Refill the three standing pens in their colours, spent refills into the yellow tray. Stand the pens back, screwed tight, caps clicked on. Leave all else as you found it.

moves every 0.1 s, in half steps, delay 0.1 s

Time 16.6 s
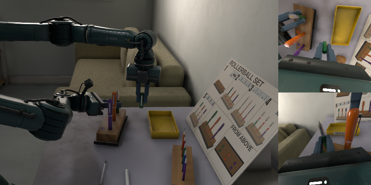C523 R485614499587520544545500411013e449583403 L507610479500600500599500489015e434553498

L502608500
L500580500500500500500
L500550500
L500530500
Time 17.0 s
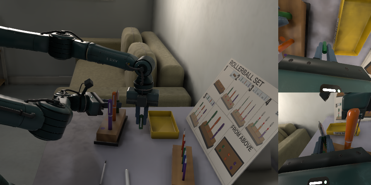C523 R485614499587520544545500411013e449583403 L507627479500600500599500489015e434561493

L500518500
L500510500
hold
hold
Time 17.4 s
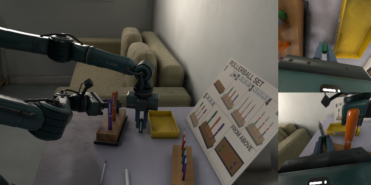C523 R485614499587520544545500411013e449583403 L507629478500600500599500489015e434562492

L500504502500500500515
hold
hold
hold
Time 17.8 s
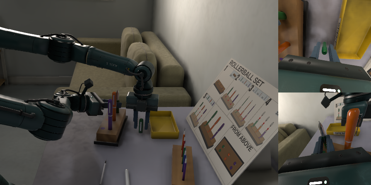C523 R485614499587520544545500411013e449583403 L507630479500600500599500489030e434562493

L500494500
L500470500
L500438500
L502410500
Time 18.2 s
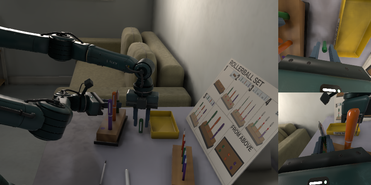C523 R485614499587520544545500411013e449583403 L507624479500600500599500489030e434559495

L500394500
L490388508
L475394519
L452420538
